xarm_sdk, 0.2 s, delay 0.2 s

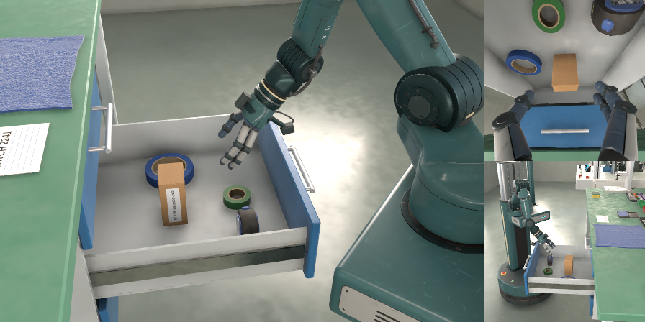R 511 -90 166, 45 41 -79, -68 73 -1, 84, tips 0 -50 122, 10 48 123, -10 48 123. Camera 7 592 751, 46 -67 -59, -82 -57 0
arm.set_servo_cartesian([511.4, -90.4, 166.2, -179.5, 37.5, -136.7])
arm.set_gripper_position(673)
arm.move_thumb(0.0, -49.8, 122.0)
arm.move_index(9.7, 48.5, 123.5)
arm.move_middle(-9.7, 48.4, 123.5)

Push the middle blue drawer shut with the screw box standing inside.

arm.set_servo_cartesian([444.6, -158.3, 171.0, -179.8, 39.3, -136.5])
arm.set_gripper_position(675)
arm.move_index(9.7, 48.8, 123.5)
arm.move_middle(-9.7, 48.7, 123.5)
